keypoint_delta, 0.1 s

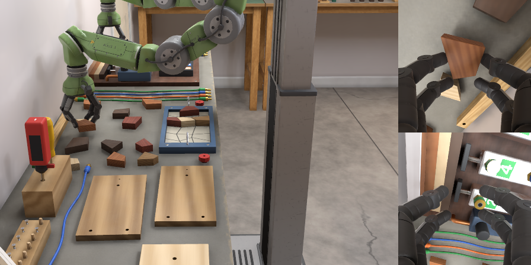R -364 550 2153, 0 100 0, 96 0 26, 38, tips 19 -27 147, 18 27 146, -18 27 146, -18 -27 146. L -370 632 1557, 0 100 0, -85 0 -52, 39, tips 19 26 146, 18 -28 146, -18 -23 145, -18 22 145. Base. Camera 679, 0 40 92, 100 0 0

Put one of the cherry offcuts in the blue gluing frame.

R500500500496500499505500501t500500500i500500500m500500500r500500500 L511481506515500505487500494t500495499i500507499m500501500r500500500 B500500500
